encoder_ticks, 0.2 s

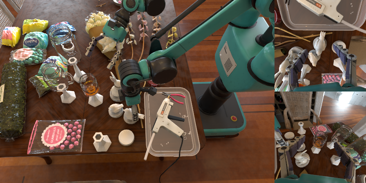R joints -14 50 129 48 47 119, 773 153 239, 52 69 -50, 81 -58 4, 101. L joints 12 50 130 0 90 0, 640 311 103, -1 0 -100, -20 98 0, 90. Torso joints 160. Camera 633 635 789, -2 -51 -86, -100 3 1
1885,2616,3515,2589,2584,3400,101,2187,2620,3531,2046,3074,2044,90,160

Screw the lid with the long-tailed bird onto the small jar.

1860,2678,3529,2559,2521,3487,101,2185,2639,3537,2048,3069,2046,90,160
